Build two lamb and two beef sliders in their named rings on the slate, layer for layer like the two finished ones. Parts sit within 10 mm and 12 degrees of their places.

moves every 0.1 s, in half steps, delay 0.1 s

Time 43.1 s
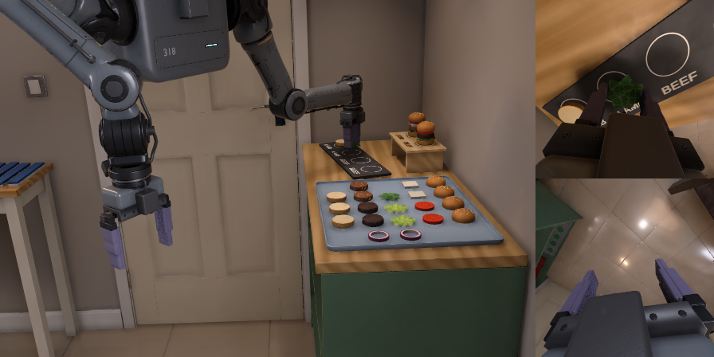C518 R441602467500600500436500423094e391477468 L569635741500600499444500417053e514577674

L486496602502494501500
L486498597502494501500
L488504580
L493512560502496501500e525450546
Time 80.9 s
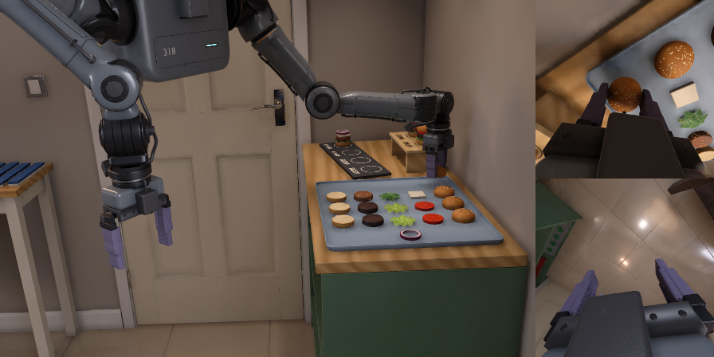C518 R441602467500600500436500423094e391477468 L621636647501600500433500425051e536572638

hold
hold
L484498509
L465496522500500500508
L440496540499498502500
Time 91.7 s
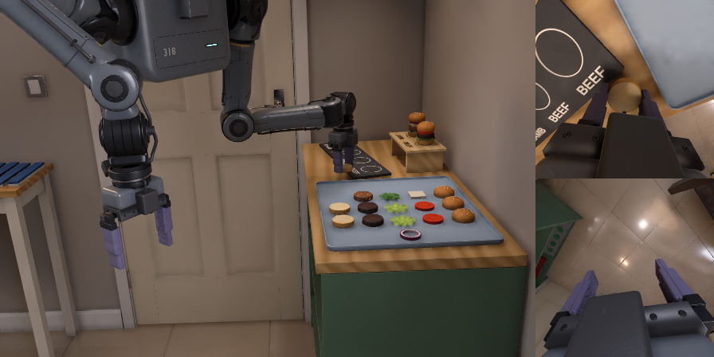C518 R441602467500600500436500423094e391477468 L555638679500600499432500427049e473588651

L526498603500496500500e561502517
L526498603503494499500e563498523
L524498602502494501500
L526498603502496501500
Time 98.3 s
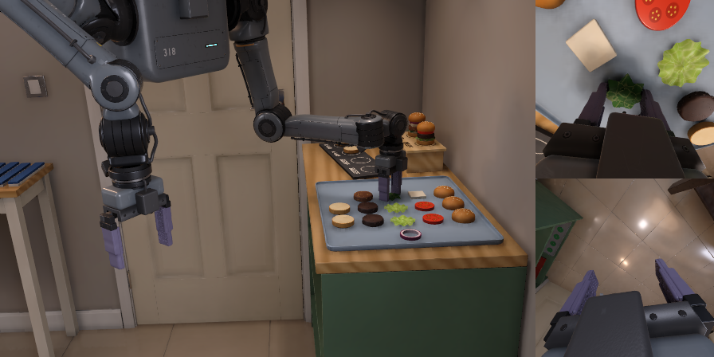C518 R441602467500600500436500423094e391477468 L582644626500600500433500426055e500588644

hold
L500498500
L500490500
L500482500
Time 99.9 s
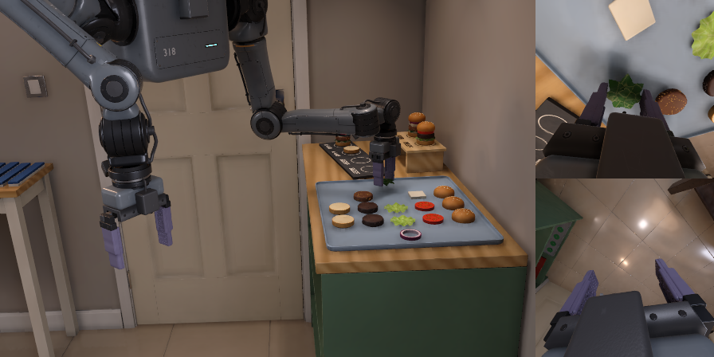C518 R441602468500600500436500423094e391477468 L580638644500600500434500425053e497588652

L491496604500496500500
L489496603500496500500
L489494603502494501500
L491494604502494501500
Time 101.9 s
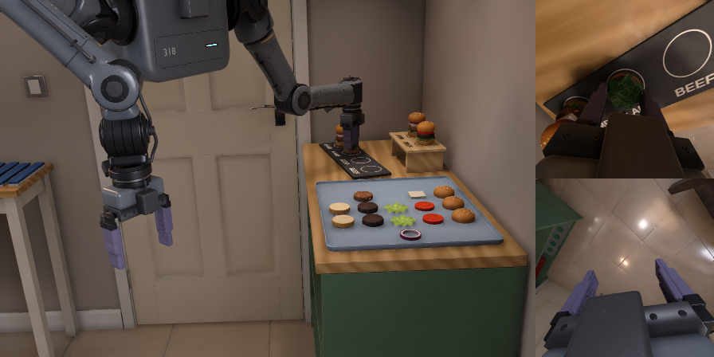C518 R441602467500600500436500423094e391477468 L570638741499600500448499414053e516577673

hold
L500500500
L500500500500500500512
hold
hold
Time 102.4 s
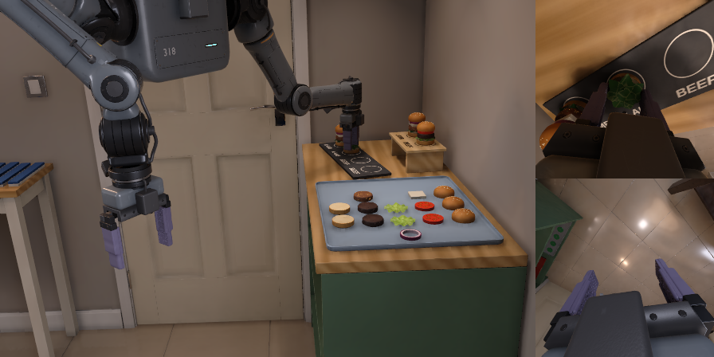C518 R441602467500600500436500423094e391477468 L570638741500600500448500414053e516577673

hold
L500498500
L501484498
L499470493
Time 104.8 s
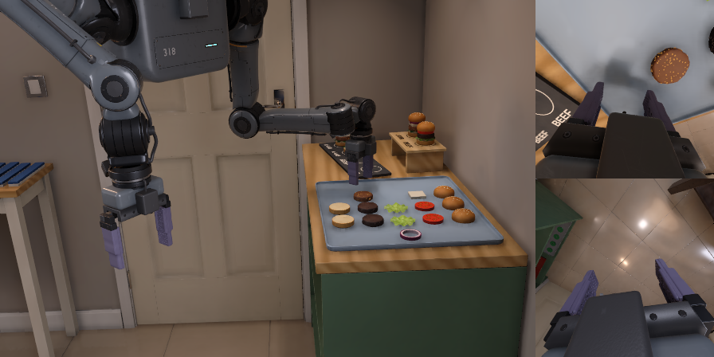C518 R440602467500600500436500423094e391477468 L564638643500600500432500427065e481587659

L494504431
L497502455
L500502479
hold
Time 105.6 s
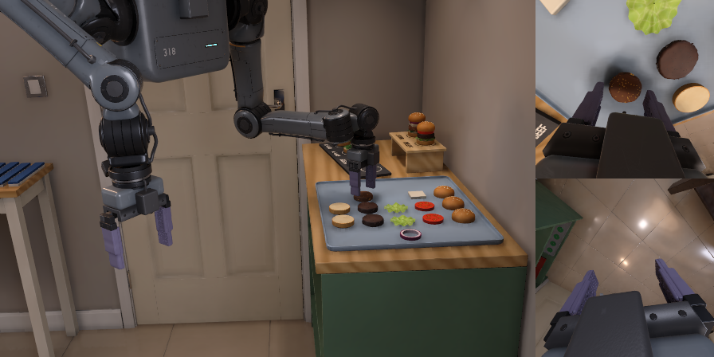C518 R441602467500600500436500423094e391477468 L563639627500600500431500428065e485588658

L500530500497502501500
L498526499
L498516499500500500497
hold
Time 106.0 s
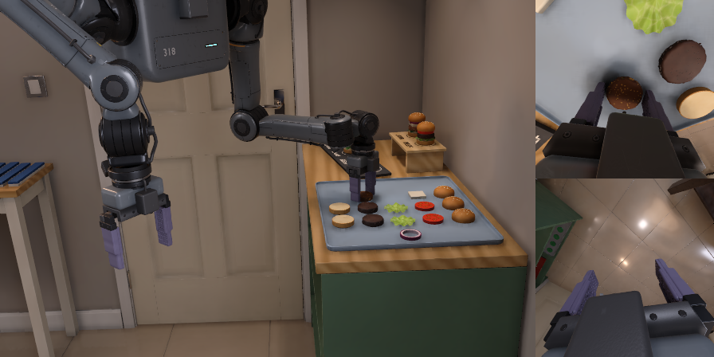C518 R440602467500600500436500423094e391477468 L562644626499600499430499429058e483589652

L502502501501500498497
hold
L500500500500500500497
hold
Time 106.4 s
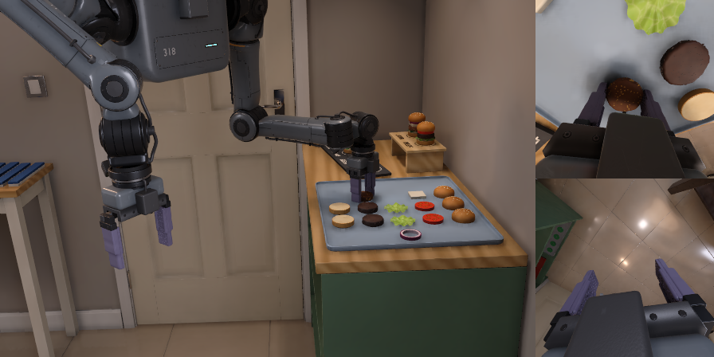C518 R441602467500600500436500423094e391477468 L562644626500600499430500429054e482589652

hold
L500500500500500500497
hold
hold
L500498500
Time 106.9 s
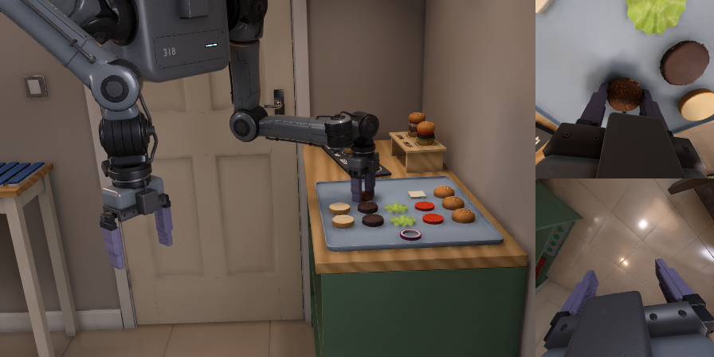C518 R441602467500600500436500423094e391477468 L563644627500600499430499429052e482589652

L500490500
L500480500
L500474500
L500474500500500500497
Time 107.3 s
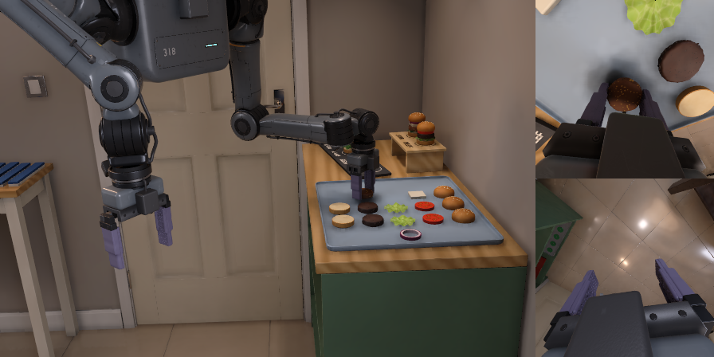C518 R441602467500600500436500423094e391477468 L563641626500600499430500429051e483588654

L500486500500500500496
L500496500500500500508
hold
hold
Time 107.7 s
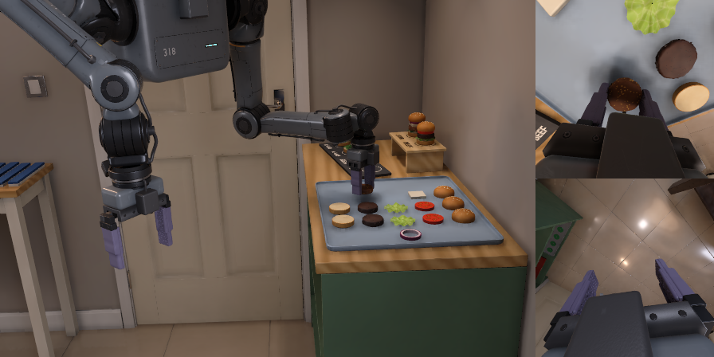C518 R441602467500600500436500423094e391477468 L563639626500600499430500429050e484588657

L499500502500500500508
hold
L500500500
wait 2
L501498519
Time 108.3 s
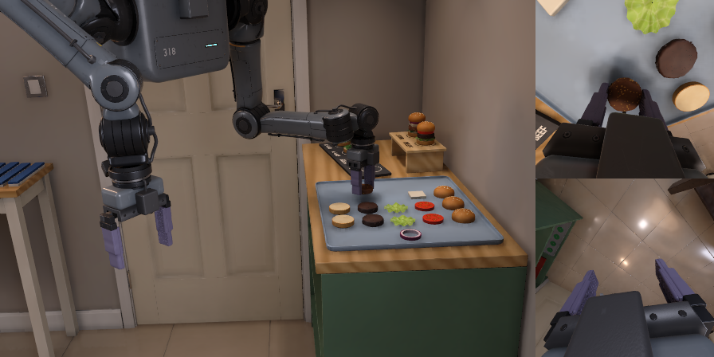C518 R441602467500600500436500423094e391477468 L562639627500600499430500429050e484588657

L504498543
L506496569500498500500
L507494588500494500500
L508494600500494500500e492498507
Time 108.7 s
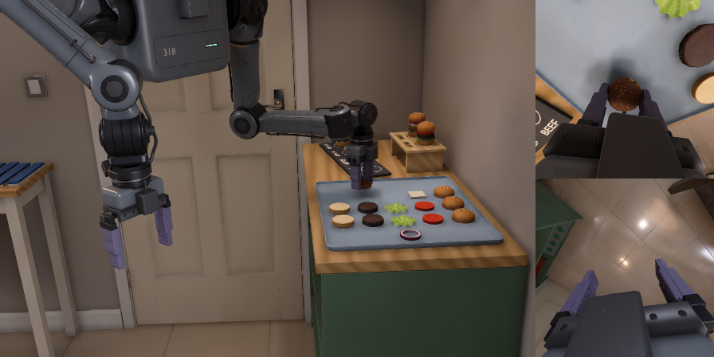C518 R441602467500600500436500423094e391477468 L563638638500600499431499428050e482588657

L507494604502496501500
L509492605502496501500
L509492605502494501500
L507494604500494500500
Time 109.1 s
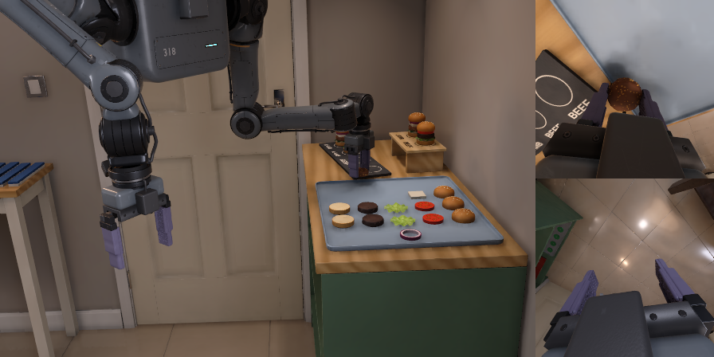C518 R441602468500600500436500423094e391477468 L565636661499600499434499425050e481588658

L508494602501496498500
L508494602503494499500
L507494604
L509492605502496501500
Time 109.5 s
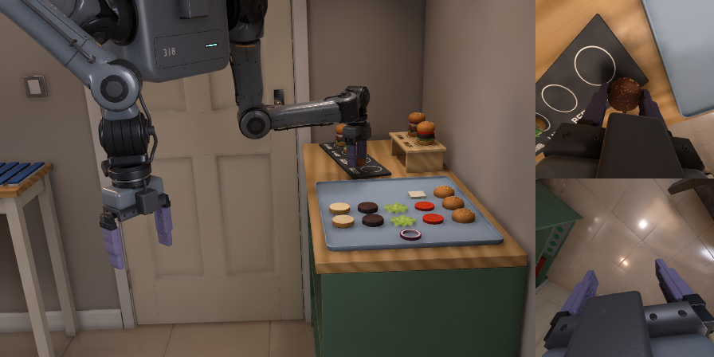C518 R441602467500600500436500423094e391477468 L566635685500600499437499422050e486588657

L508492602500494500500
L508494602501494498500
L508494602503494499500
L508492602502496501500
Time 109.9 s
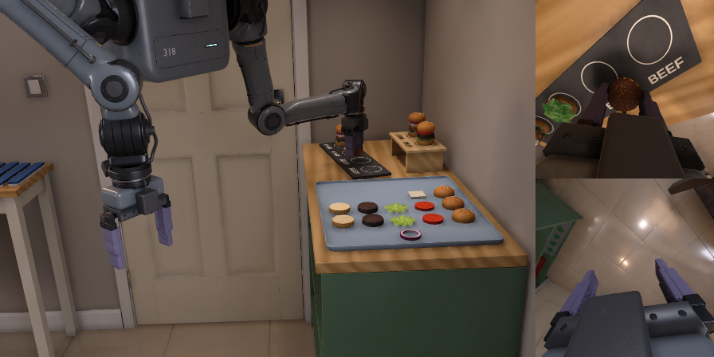C518 R441602467500600500436500423094e391477468 L568634711500600499440499420050e498586662

L509492605502496501500
L508496600503494499500
L506498590501494498500
L506504574500494500500
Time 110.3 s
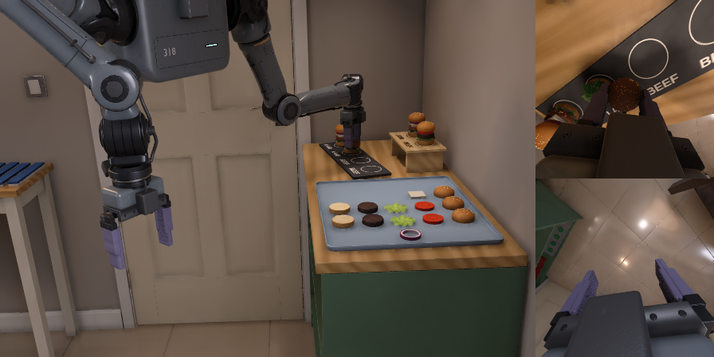C518 R441602468500600500436500423094e391477468 L570633730500600499443499418050e507582668

L506510556502496501500e540474526
L503518531
L501520510
L498514499
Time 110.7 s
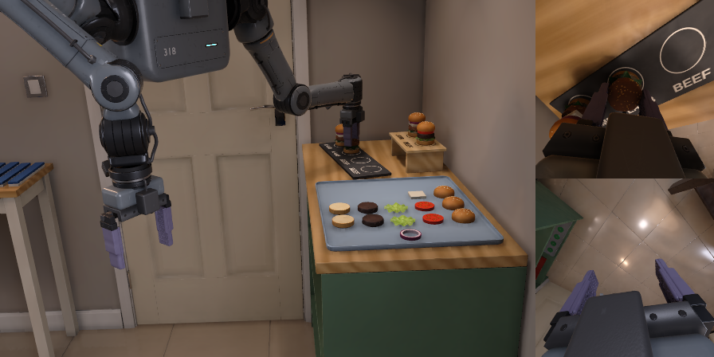C518 R441602468500600500436500423094e391477468 L571636741500600499445499417050e515577674

hold
hold
hold
L500500500500500500512
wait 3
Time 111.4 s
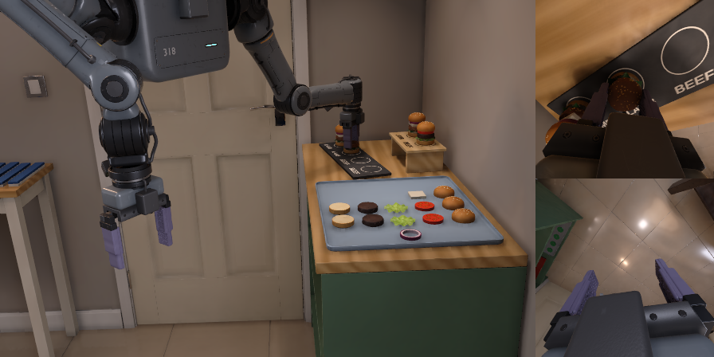C518 R441602467500600500436500423094e391477468 L570637740500600500445500417050e516577673

hold
hold
L500496500
L500478500
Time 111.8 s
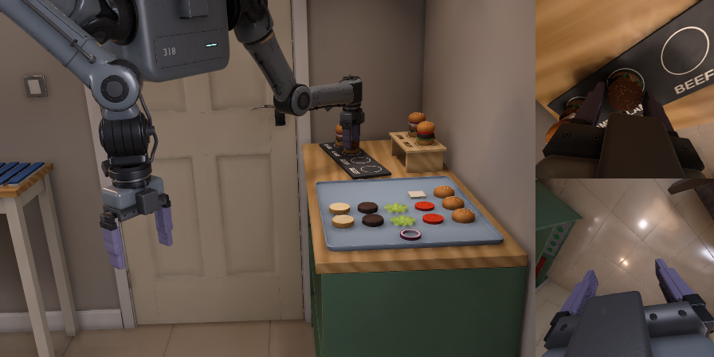C518 R441602467500600500436500423094e391477468 L570637740500600500445500417062e516577673

L501460498
L506448485500510500500
L509446462500522500500
L517464432500526500500
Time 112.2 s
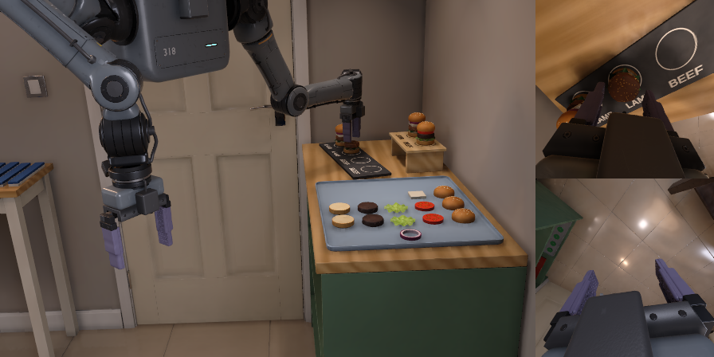C518 R441602468500600500436500423094e391477468 L571629739500600500442500418062e513577675

L523486410498526499500
L527502396497526501500
L529510393500526500500
L528514394500524500500
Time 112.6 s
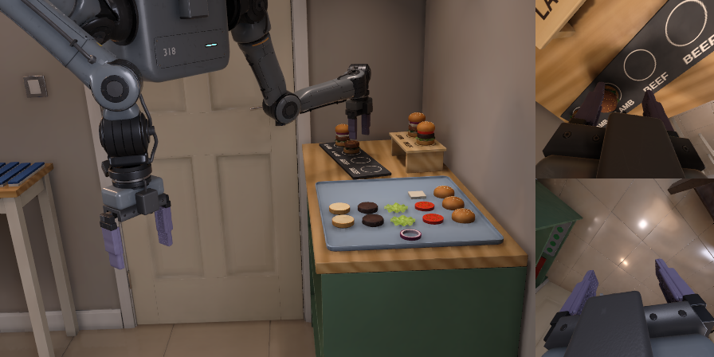C518 R441602467500600500436500423094e391477468 L576624721500600500427500432062e506581670

L528514394498524499500e490512472
L529512395498526499500
L529514395500526500500
L529514393500526500500
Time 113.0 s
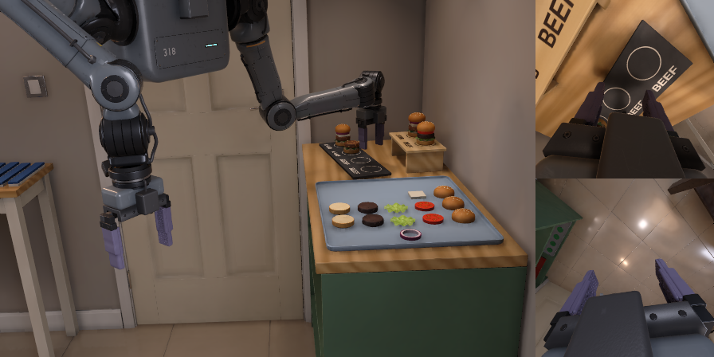C518 R441602468500600500436500423094e391477468 L582627697500600500415500447062e503584663

L529514393497526501500
L529512395498526499500
L529512395500526500500
L528512394500524500500
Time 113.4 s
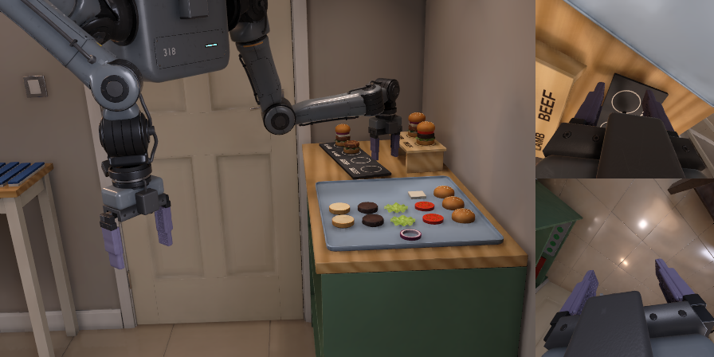C518 R441602468500600500436500423094e391477468 L589630673500600500406500465062e504586656

L527512396498524499500
L528512394498526499500
L528514394500526500500
L528514397500526500500
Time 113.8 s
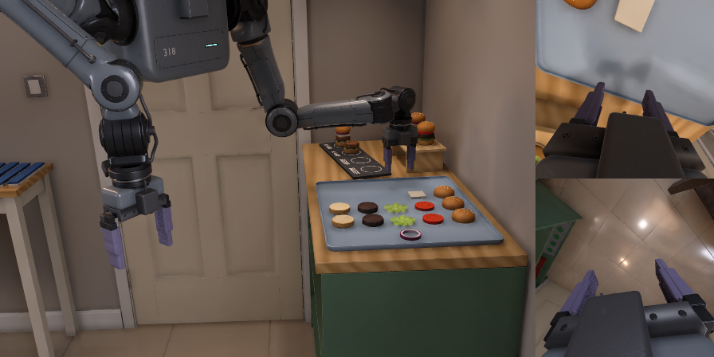C518 R441602468500600500436500423094e391477468 L595633650500600500401500485062e508586649

L526512405498524499500
L519508426498514499500
L512504452
L505502478
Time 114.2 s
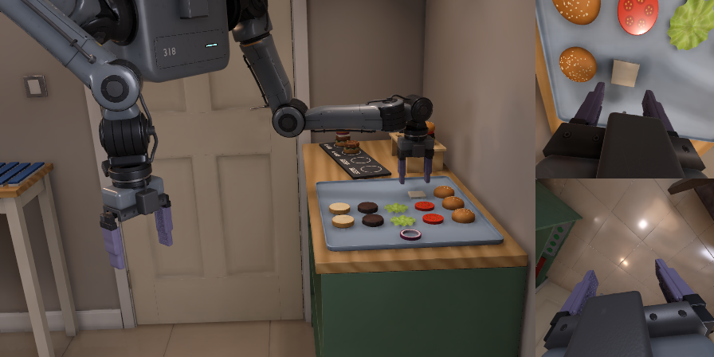C518 R441602467500600500436500423094e391477468 L601636628500600500400500501062e514584640

hold
L500500500
hold
L500504500500500500497
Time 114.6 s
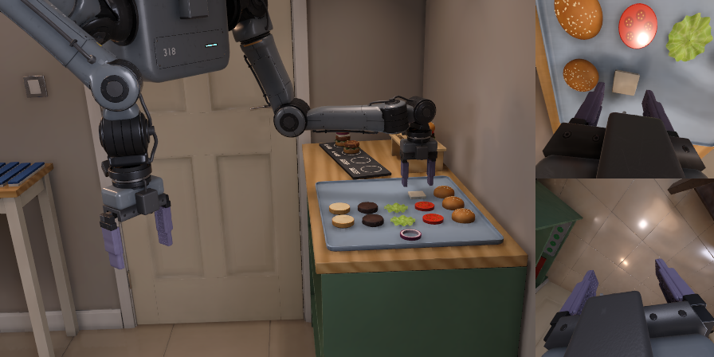C518 R441602468500600500436500423094e391477468 L602636626500600500400500501062e514584640

L500528500500500500496
L501548498
L501540498
L500520500500500500497
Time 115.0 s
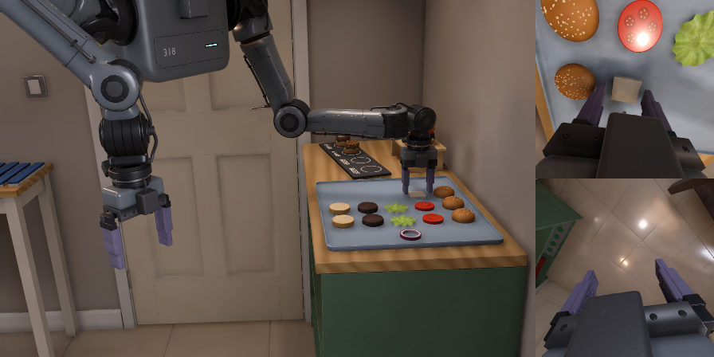C518 R441602467500600500436500423094e391477468 L602643626500600500400500501058e514584637

L501508503
L500502500500500500497
hold
L500500500500500500497
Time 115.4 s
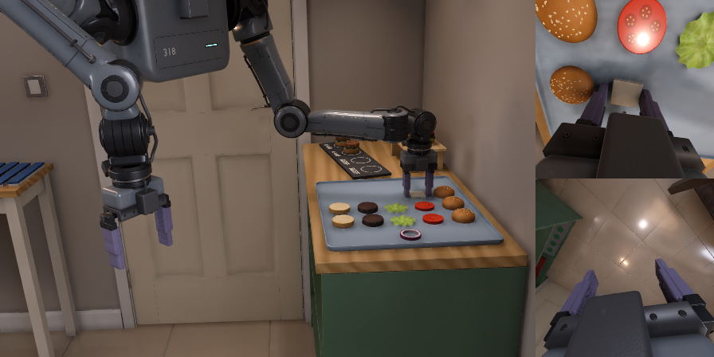C518 R441602467500600500436500423094e391477468 L602644626500600500400500501052e514584636

hold
L500500500500500500497
hold
L500500500500500500497
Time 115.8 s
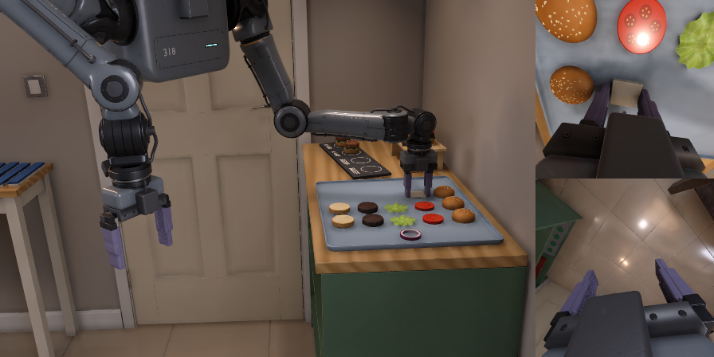C518 R441602467500600500436500423094e391477468 L602644626500600500400500501046e514584636

hold
L500500500500500500497
hold
hold
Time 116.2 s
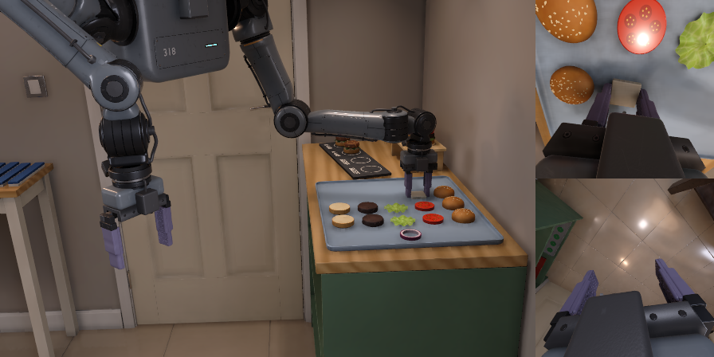C518 R441602467500600500436500423094e391477468 L602644626500600500400500501042e514584636

L500500500500500500497
hold
hold
hold
L500500500500500500497
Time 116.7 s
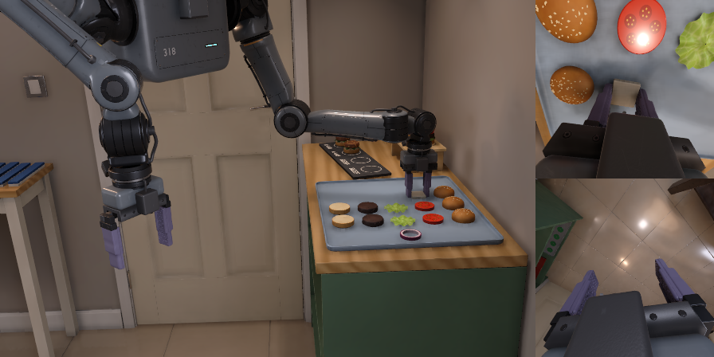C518 R441602467500600500436500423094e391477468 L602644626500600500400500501039e514584636

L500500500500500500496
L500500500500500500508
L500498500500500500508
L500486500
L500472500
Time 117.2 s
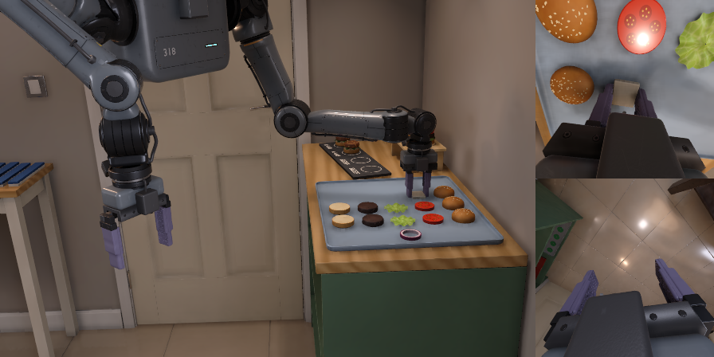C518 R441602467500600500436500423094e391477468 L602644626500600500400500501037e514584636

L500464500
L500462500
L500476500
L500492500500500500500
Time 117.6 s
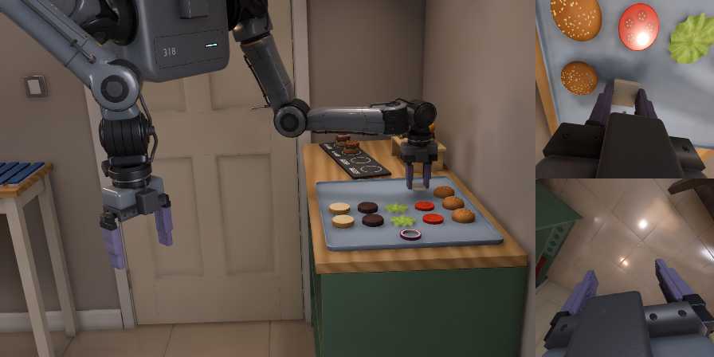C518 R441602467500600500436500423094e391477468 L602637626500600500400500501037e514584639

hold
hold
L496500520
L490498544
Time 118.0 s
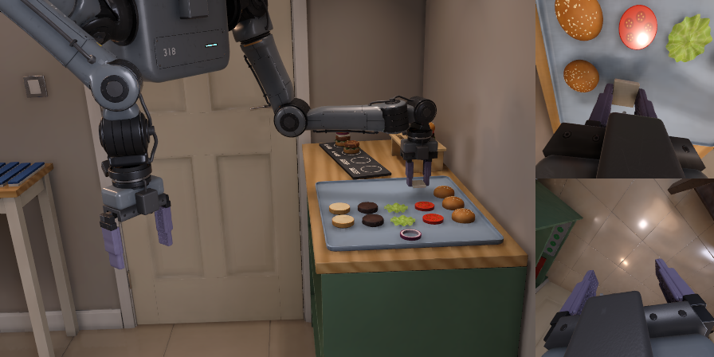C518 R441602467500600500436500423094e391477468 L602636626500600500400500501037e514584639

L482496572500498500500e482506529
L476494591500496500500e476506535
L473492601500496500500e471508537
L471492605502496501500
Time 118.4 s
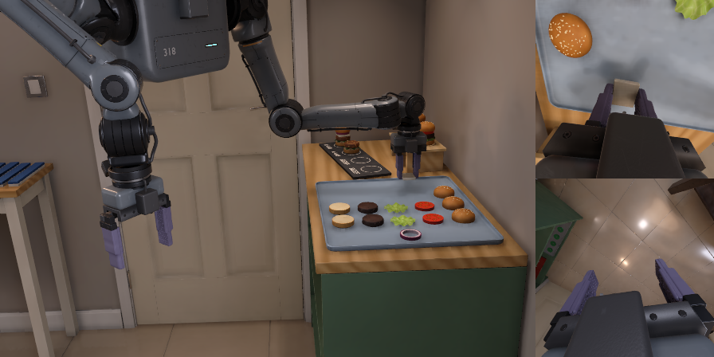C518 R441602467500600500436500423094e391477468 L597635643500600499400500499037e510585645

L472494603502496501500
L473494604500496500500
L473492604500494500500
L473492604502494501500
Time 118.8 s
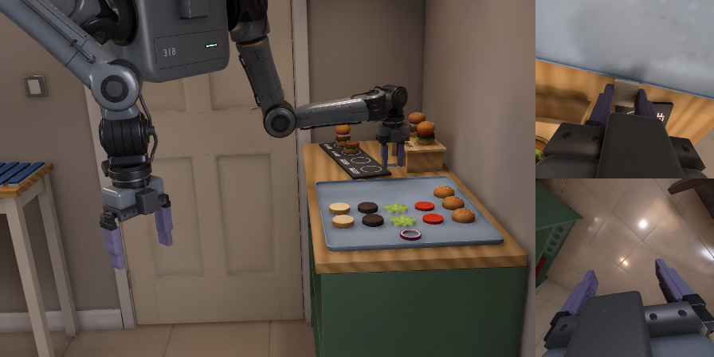C518 R441602467500600500436500423094e391477468 L590633669500600499400500495037e504587652

L473492604502496501500
L473492604500496500500
L472494603501494498500
L472494603503494499500
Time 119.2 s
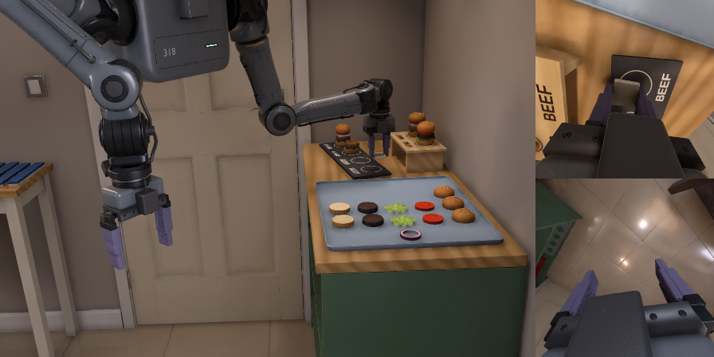C518 R441602468500600500436500423094e391477468 L584631693500600499400500491037e503586656

L471494605502496501500
L472492606500496500500
L473492604500494500500
L473492601
